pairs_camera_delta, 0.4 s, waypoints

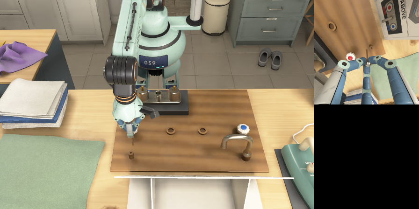R -85 81 932, 2 67 74, -81 44 -38, 7, tips 0 -9 146, 12 7 146, -11 6 146. Base. Camera 1738, -3 -68 -73

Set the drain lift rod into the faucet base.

position x=+54 y=-119 z=+65 rotation rx=+0.3 ry=+0.1 rz=-0.1 grip=+3 thumb thumb_x=+0 thumb_y=+18 thumb_z=-12 index index_x=-24 index_y=-14 index_z=-17 middle middle_x=+24 middle_y=-14 middle_z=-18
